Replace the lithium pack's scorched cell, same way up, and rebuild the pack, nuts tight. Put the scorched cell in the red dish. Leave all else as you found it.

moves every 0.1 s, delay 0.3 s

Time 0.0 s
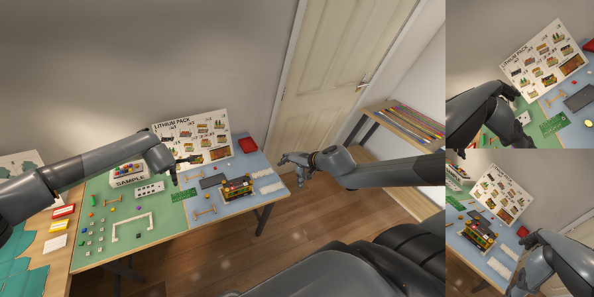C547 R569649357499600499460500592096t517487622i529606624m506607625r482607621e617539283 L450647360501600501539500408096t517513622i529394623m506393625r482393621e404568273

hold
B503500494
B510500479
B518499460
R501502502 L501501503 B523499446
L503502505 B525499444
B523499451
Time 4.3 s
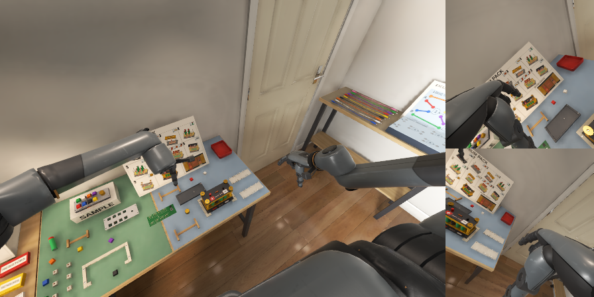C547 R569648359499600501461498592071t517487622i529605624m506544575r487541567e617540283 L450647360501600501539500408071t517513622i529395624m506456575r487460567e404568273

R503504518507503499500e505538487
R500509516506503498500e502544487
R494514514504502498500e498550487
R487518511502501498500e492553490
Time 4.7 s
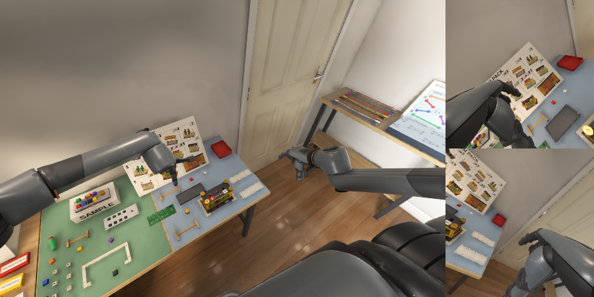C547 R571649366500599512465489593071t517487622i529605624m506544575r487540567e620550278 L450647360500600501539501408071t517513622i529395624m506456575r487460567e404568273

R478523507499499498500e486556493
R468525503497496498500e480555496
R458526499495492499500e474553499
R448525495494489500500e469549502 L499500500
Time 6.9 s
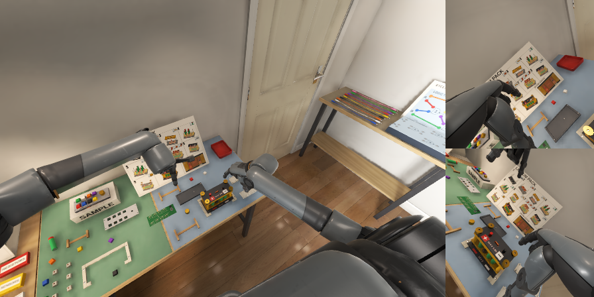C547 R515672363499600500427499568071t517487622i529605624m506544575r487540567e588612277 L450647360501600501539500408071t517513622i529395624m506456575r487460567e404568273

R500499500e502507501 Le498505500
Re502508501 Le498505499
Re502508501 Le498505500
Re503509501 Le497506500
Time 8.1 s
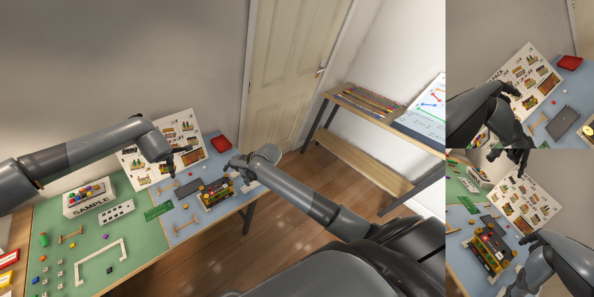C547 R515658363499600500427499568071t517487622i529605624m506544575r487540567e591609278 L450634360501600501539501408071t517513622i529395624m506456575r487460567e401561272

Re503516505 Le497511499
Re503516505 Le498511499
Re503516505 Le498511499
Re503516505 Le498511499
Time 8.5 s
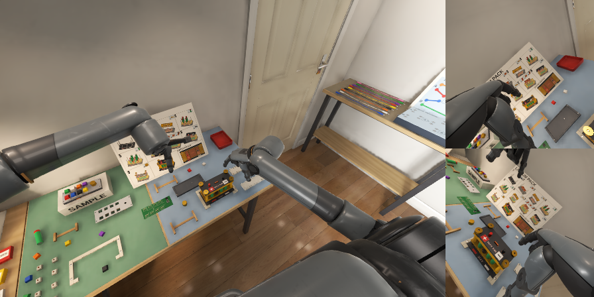C547 R515650363499600500427499568071t517487622i529605624m506544575r487540567e592607279 L450625360500600501539501408071t517513622i529395624m506456575r487460567e400557272

Re502516506 Le498511499
Re502516506 Le499511499
Re502516506 Le499511500
R499499500e502516507 Le499512499
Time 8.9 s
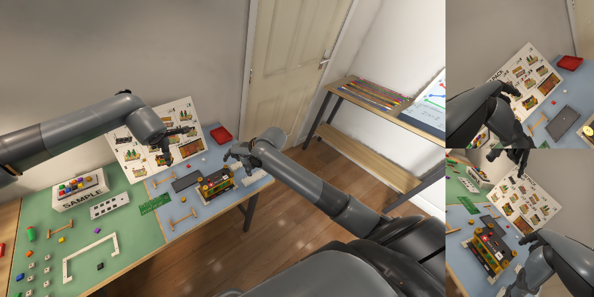C547 R515641363499600500427499568071t517487622i529605624m506544575r487540567e594605281 L450616360500600501539501408071t517513622i529395624m506456575r487460567e399553272

Re501516507 Le499512499
Re501516507 Le499511500
Re501516507 Le500511500
Re501516507 Le500512500
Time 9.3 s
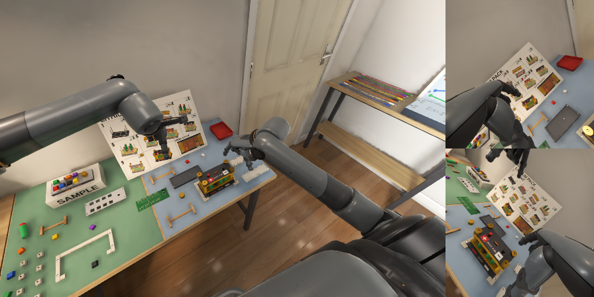C547 R515632363499600500427499568071t517487622i529605624m506544575r487540567e595603284 L451607360500600501539501408071t517513622i529395624m506456575r487460567e398549271

R500500501e501516508 Le500513500
Re500516508 Le500512500
Re500516508 Le500512500
Re500515508 Le501512500
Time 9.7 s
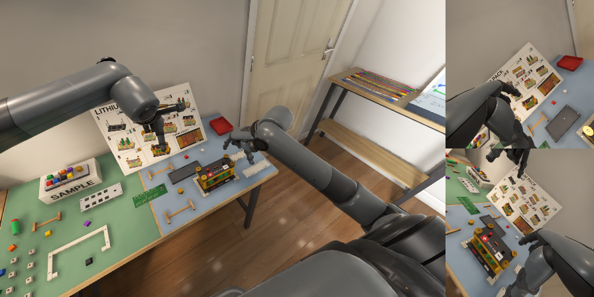C547 R515623363499600500427499568071t517487622i529605624m506544575r487540567e595601287 L450598360500600501539501408071t517513622i529395624m506456575r487460567e398545271

Re500515508 L500500500e501512500
Re500515509 Le501512500
Re499515509 Le501512500
Re499515509 Le501512500
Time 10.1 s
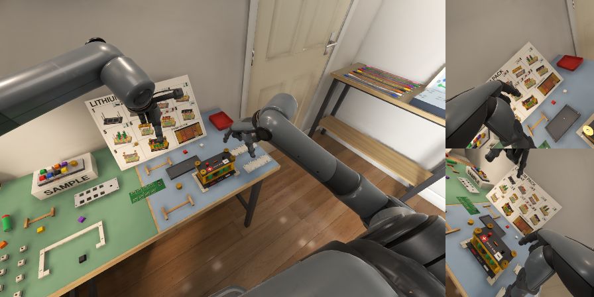C547 R515614363499600500427499568071t517487622i529605624m506544575r487540567e595599290 L450589360500600501539501408071t517513622i529395624m506456575r487460567e398541271

Re498515509 Le502512500
Re498514509 Le502512500
Re498513509 L500500500e502512500
Re499513509 Le502511500
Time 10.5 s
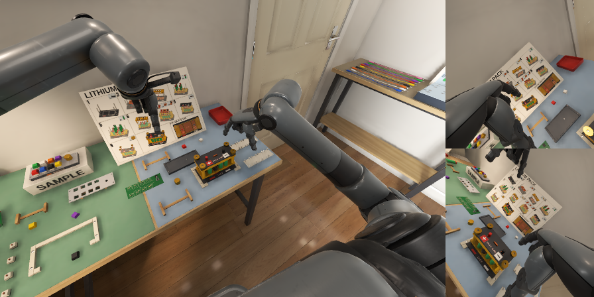C547 R515605363499600500427499568071t517487622i529605624m506544575r487540567e595596294 L450580360500600501539501408071t517513622i529395624m506456575r487460567e399537271

Re498513510 Le502512500
R499500500e498513509 Le503511500
Re498511508 Le502510500
Re498509507 Le502509500
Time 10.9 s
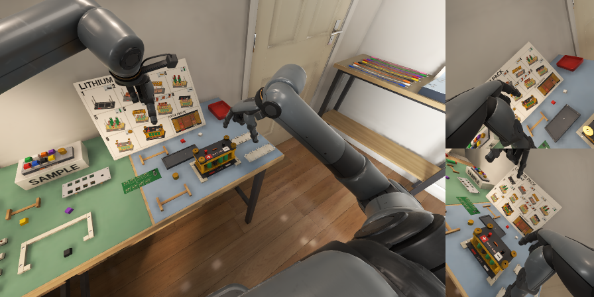C547 R515596363499600500427499568071t517487622i529605624m506544575r487540567e594593298 L450571360500600501539501408071t517513622i529395624m506456575r487460567e399534271

Re499508505 Le502507500
Re499507505 Le502507500
Re499506504 Le502506500
Re499506504 L500501500e502505500
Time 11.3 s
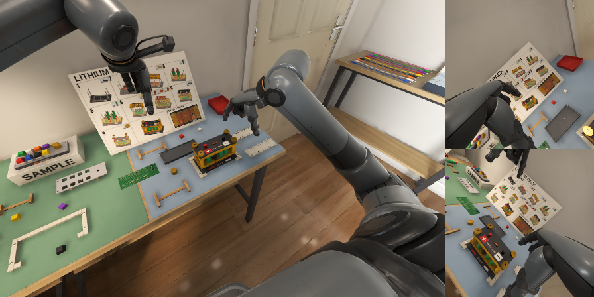C547 R515589363499600500427499568071t517487622i529605624m506544575r487540567e593591301 L450564360500600501539501408071t517513622i529395624m506456575r487460567e400531271

Le501505500
hold
R500500500500500501500e500504501 Le501503500
Re500504501
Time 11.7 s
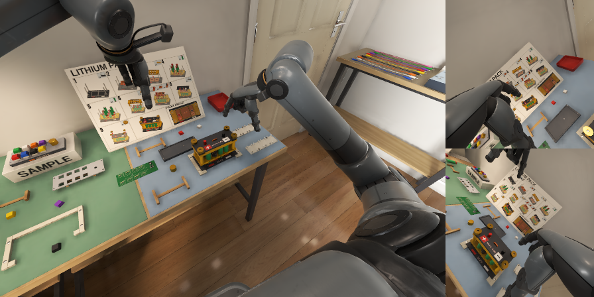C547 R515585363500600500427499568071t517487622i529605624m506544575r487540567e593590304 L450560360500600501539501408071t517513622i529395624m506456575r487460567e401529271

hold
hold
hold
L485505493502493499500t500497501i499508502
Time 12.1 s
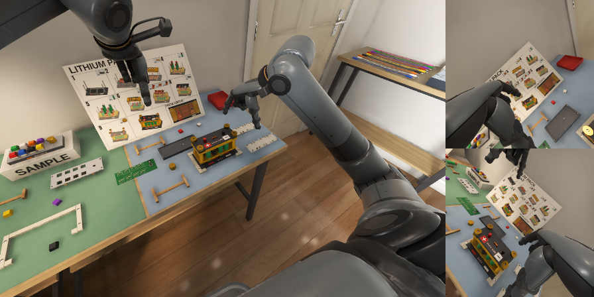C547 R515583363499600500427499568071t517487622i529605624m506544575r487540567e592589305 L450558360500600501539500408071t517513622i529395624m506456575r487460567e401529271

L470509486503486498500t500492502i499514502
L461511482503482498500t500488502i499515501
L460511482504481498500t500489501i499511500
L461512482504481498500t500489500i499510500
L462511483503482498500t500491500i499511500
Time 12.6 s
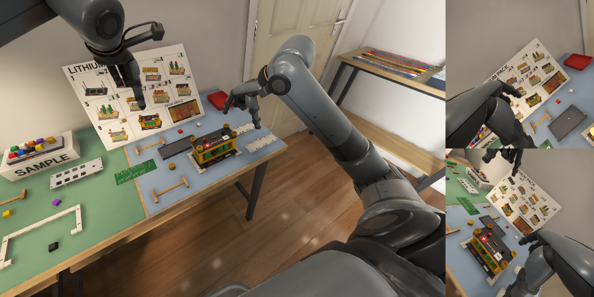C547 R515583363499600500427499568071t517487622i529605624m506544575r487540567e592589304 L444560357502600503549502413064t517510623i528402625m506456575r487460567e397530267

L461511483503481499500t500490500i499511500
L461511482504481499500t500490500i499511500
L461511482504481498500t500491500i499511500
L462511482503482498500t500492500i500506500
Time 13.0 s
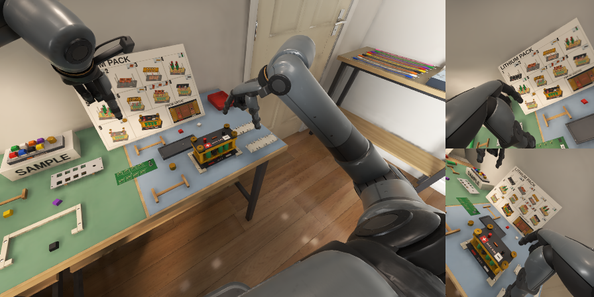C547 R515583363499600500427499568071t517487622i529605624m506544575r487540567e592589305 L427565350503599510571505430043t517496624i527417625m506456575r487460567e388531257

L461512482503481498500t500492500i500504500
L461512483504481499500t500491500
L461511483504481499500t500496499i499507498m500500499r500500499
L462511482503481498500t501483496i498519494m500500497r500500498
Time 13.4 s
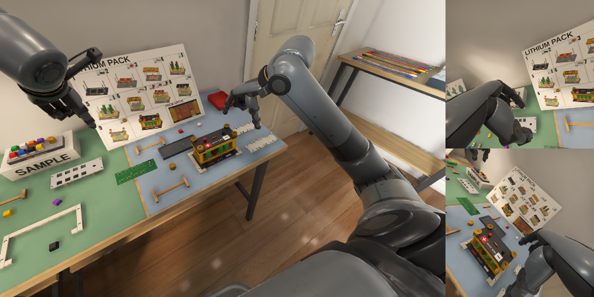C547 R515583363499600500427499568071t517487622i529605624m506544575r487540567e592589305 L410570343503599517588506453025t517485624i526430625m506456575r487460567e383533247

L462511482503482498500t500499500i500501500m500500499r500499500
L462511483504482498500t500500501i501493502m500500501
L462511483504481499500r500500501
L461511482504481499500
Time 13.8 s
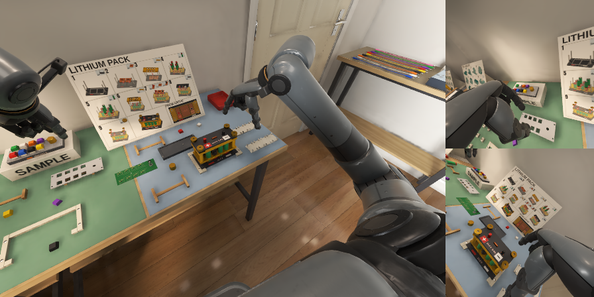C547 R515583363499600500427499568071t517487622i529605624m506544575r487540567e592589305 L393575335500597523598505481011t517475623i525439623m506456574r487460566e379534238

L461512482504481498500
L462511483504482498500
L462511483503482498500
L462511483503481498500
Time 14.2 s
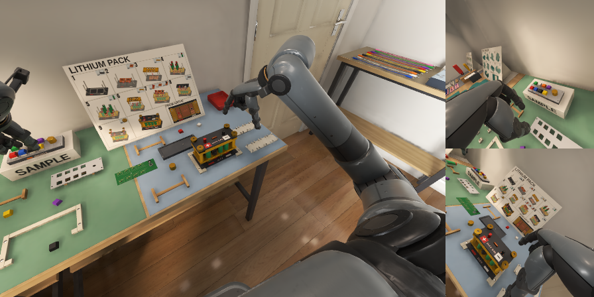C547 R515583363499600500427499568071t517487622i529605624m506544575r487540567e592589305 L376580328495596528600502509015t517475624i525432625m506456575r487460567e377535231

L462511483504481498500
L462511483504481499500
L463511483504481499500
L463514483504481499500
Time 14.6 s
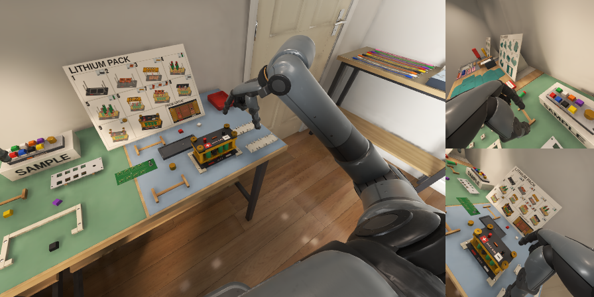C547 R515583363499600500427499568071t517487622i529605624m506544575r487540567e592589305 L359584320490594531593498536015t517475624i525432625m506456575r487460567e376537226

L464518485503481499500
L466523486502482499500
L469529489502482499500
L473533490501483500500
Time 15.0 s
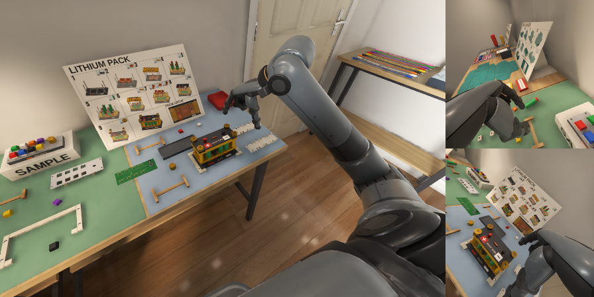C547 R515583363499600500427499568071t517487622i529605624m506544575r487540567e592589305 L342590313483593533579492561015t517475624i525432625m506456575r487460567e376539224

L480529493500487500500
L487521495500491501500
L493511498500495501500
L497505499
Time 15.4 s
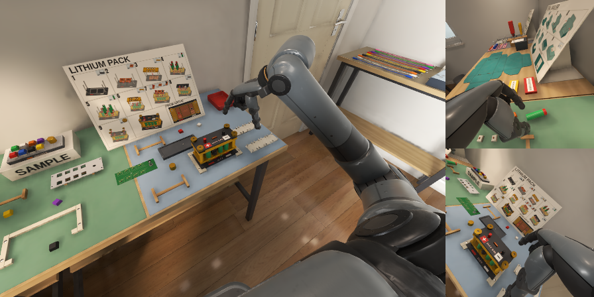C547 R515583363499600500427499568071t517487622i529605624m506544575r487540567e592589305 L328602308476592530559489580015t517475624i525432625m506456575r487460567e376544228

hold
hold
hold
hold
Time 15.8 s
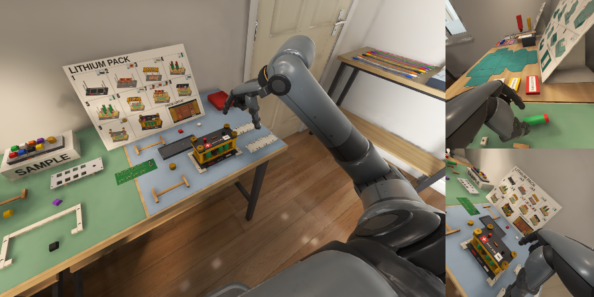C547 R515583363499600500427499568071t517487622i529605624m506544575r487540567e592589305 L324608306473592528552490585015t517475624i525432625m506456575r487460567e376547231

hold
L498512498501499500500
L496524497
L496526498500499500500
L498521499
L500517500
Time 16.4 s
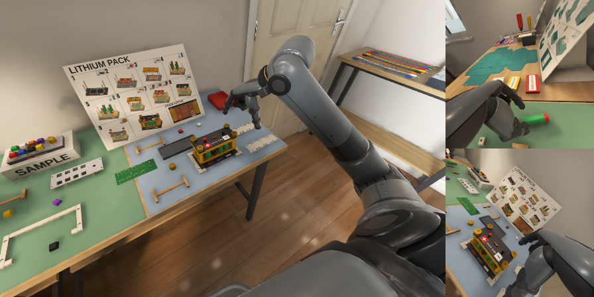C547 R515583363499600500427499568071t517487622i529605624m506544575r487540567e592589305 L323612306473592528551489585015t517475624i525432625m506456575r487460567e376548231

L501513500
L500508499
hold
L500503500i500499500
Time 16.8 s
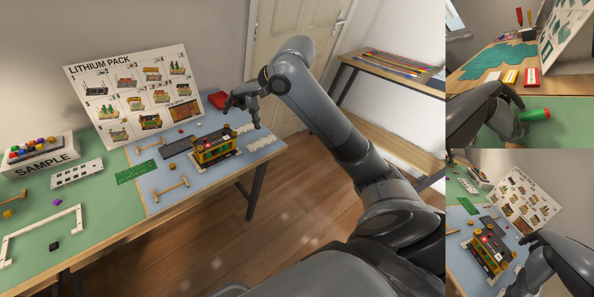C547 R515583363499600500427499568071t517487622i529605624m506544575r487540567e592589305 L322621306473592528551489585015t517475624i525432625m506456575r487460567e376552233

hold
Lt500495499i500502500
L500501501500500499500t500493499i500504500
L500499502
Li500505500
R500500500 Lt500497500i500504500
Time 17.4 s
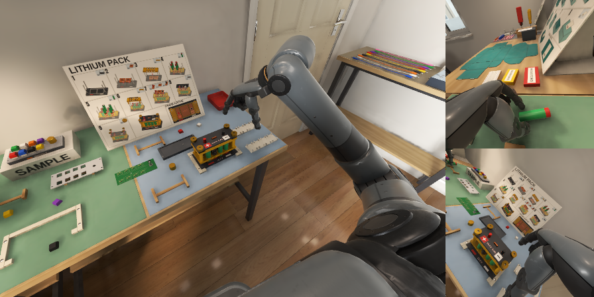C547 R515583363499600500427499568071t517487622i529605624m506544575r487540567e592589305 L322621305472592528551489585014t517475624i525433625m506456575r487460567e376553233

Li500504500
Lt500499500i500502499
Lt500495499i499506498m500500498r500500498
Lt501491497i499510496m500500497r500500497
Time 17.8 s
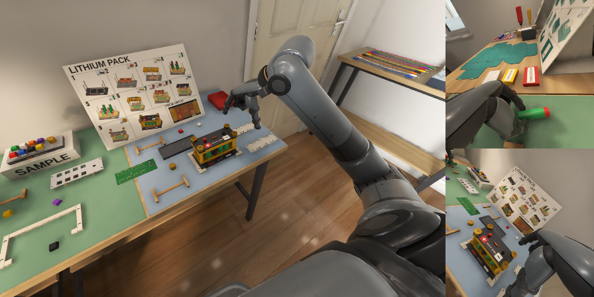C547 R515583363499600500427499568071t517487622i529605624m506544575r487540567e592589304 L322621306473592528551489585006t517469623i525437625m506456575r487460567e376553233

Lt501490497
Lt502489497i499510497m500500497r500500497
Lt502489497m500500497r500500497
Lm500500497r500500497
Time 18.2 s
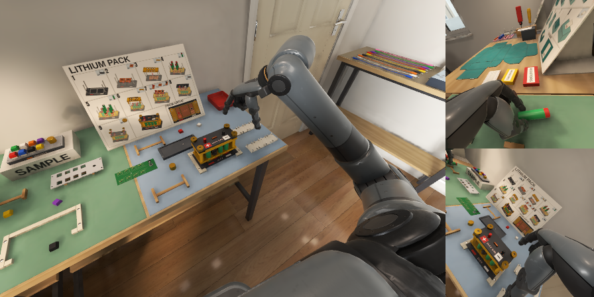C547 R515583363499600500427499568071t517487622i529605624m506544575r487540567e592589305 L322621306473592528551489585004t516468623i525439624m506456573r487460565e376553233

L500494500499501501500m500500497r500500497
L501484500497504502500
L502475500494507504500t503489497m500500497r500499497
L503471501491510506500
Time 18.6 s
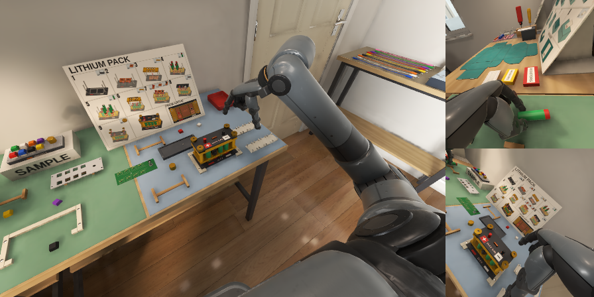C547 R515583363499600500427499568071t517487622i529605624m506544575r487540567e592589305 L322621306473592528551489585003t516468623i525440624m506456570r487460562e376553233

L506472501489512507500m500500497r500499498
L509475502489512508500
L513479503489512508500
L518484504489512507500m500499498r500499499
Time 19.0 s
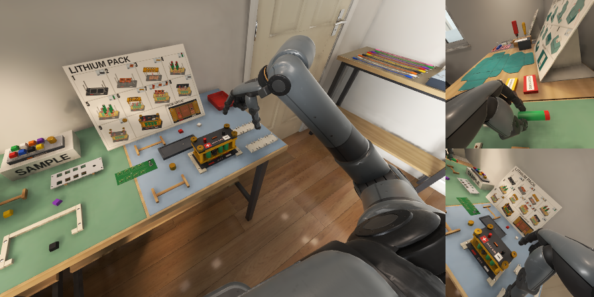C547 R515583363499600500427499568071t517487622i529605624m506544575r487540567e592589305 L323612306470593523559499580003t516468623i525440625m506456566r487459558e376549232

L523488506489513507500
L526491508489513508500
L528493508489512508500
L529494508489512507500
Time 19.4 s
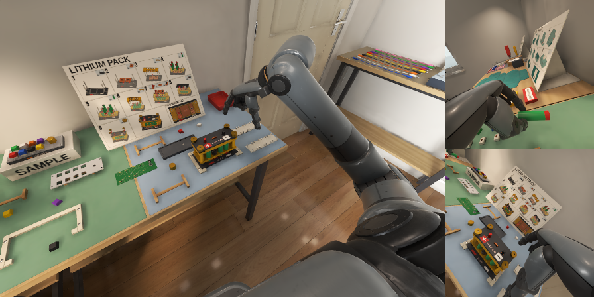C547 R515583363499600500427499568071t517487622i529605624m506544575r487540567e592589305 L328603307463592514572519566003t516468623i525440625m506456564r487458557e376544231

L528494508489512507500
L528493507489513507500
L529494507489513507500e504488510
L530495508489512507500e506483514
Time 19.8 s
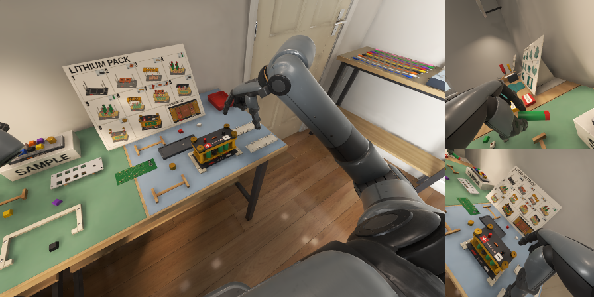C547 R515583363499600500427499568071t517487622i529605624m506544575r487540567e592589305 L340599310454589507580538547004t516468623i525440625m506455563r486458557e377542233

L532495508489512508500e508483518
L532497508489512507500t504489497r500499500e509484519
L533498508489512507500e512481522
L534498509490512507500e514480523
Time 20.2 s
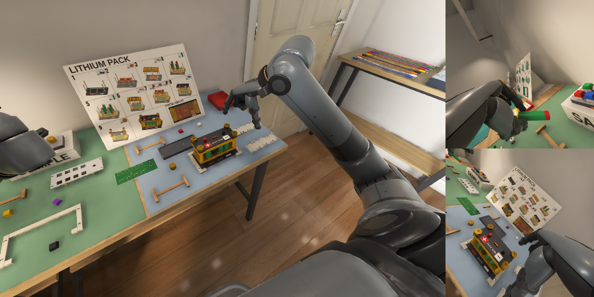C547 R515583363499600500427499568071t517487622i529605624m506544575r487540567e592589305 L353596313445584502582553523004t516468623i525440625m506455563r486458557e378537237

L536499509489512507500e517482526
L537500509489512507500e520483528
L537500509489512507500e523481528
L537500509489513507500e528480529
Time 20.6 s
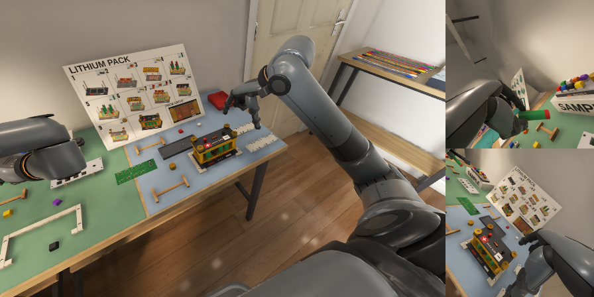C547 R515583363499600500427499568071t517487622i529605624m506544575r487540567e592589305 L367595317436577500577564499004t517468623i525440625m506455563r486457557e383529247

L538499508489513507500e531480528
L538499508489513507500e535481527
L537500509489512507500e537483526
L536500509489512507500e534489522
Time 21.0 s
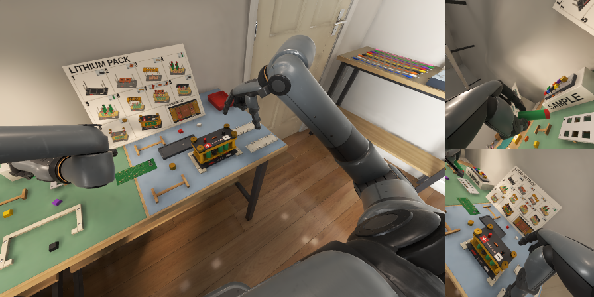C547 R515583363499600500427499568071t517487622i529605624m506544575r487540567e592589305 L383595321428569501566570473004t517468623i525440625m506455563r486457557e394521259

L536500509489512507500e532491519
L537500508489513507500e536490517
L538499508489513508500
L537499508489513507500
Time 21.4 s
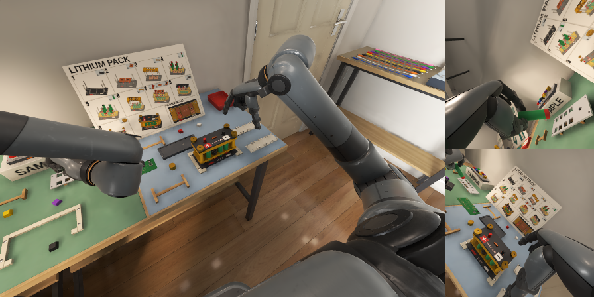C547 R515583363499600500427499568071t517487622i529605624m506544575r487540567e592589305 L399594324421561504551570450004t517468623i525440625m506455563r486457557e409514270

L537500509489513507500
L536500508489512507500
L536501508489512507500
L536502508489513507500
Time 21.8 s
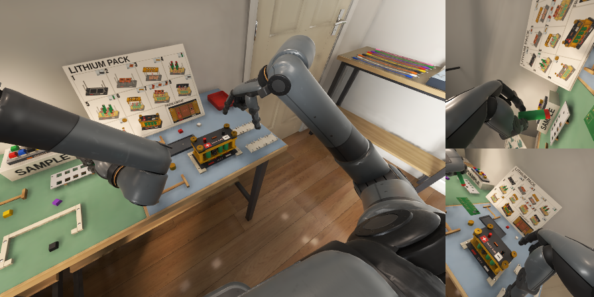C547 R515583363499600500427499568071t517487622i529605624m506544575r487540567e592589305 L415594328416553511531565430004t517468623i525440625m506455563r486457557e423511276

L537506508489513507500
L537510508489513507500
L537513509490513507500
L536516509490513507500e521511508
